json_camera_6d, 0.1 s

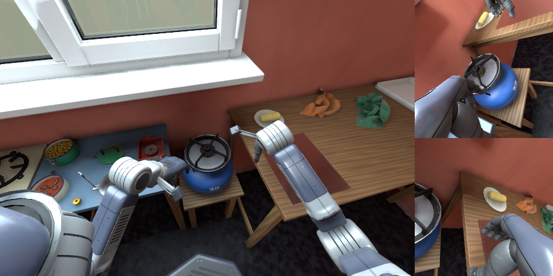R 193 52 656, 1 66 75, 35 -71 62, 66, tips 15 7 125, 21 88 126, 4 87 125, -13 88 121, -27 89 109. L -98 151 598, 0 66 75, -51 65 -57, 57, tips 16 2 124, 15 -96 125, 6 -44 74, -10 -40 66, -22 -39 59. Base. Head 13 49. Camera 637, 0 -66 -75
{"right": {"position": [0.193, 0.052, 0.656], "rotation": [-0.937, -0.255, 0.236, 0.348, -0.706, 0.617], "gripper": 0.066, "thumb": [0.015, 0.007, 0.125], "index": [0.021, 0.088, 0.126], "middle": [0.004, 0.087, 0.125], "ring": [-0.013, 0.088, 0.121], "little": [-0.027, 0.089, 0.109]}, "left": {"position": [-0.098, 0.151, 0.598], "rotation": [0.862, 0.377, -0.337, -0.506, 0.649, -0.568], "gripper": 0.057, "thumb": [0.016, 0.002, 0.124], "index": [0.015, -0.096, 0.125], "middle": [0.006, -0.044, 0.074], "ring": [-0.010, -0.040, 0.066], "little": [-0.022, -0.039, 0.059]}, "base": [0.000, 0.000, 0.000], "head": [0.220, 0.849]}

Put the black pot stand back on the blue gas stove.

{"done": true}
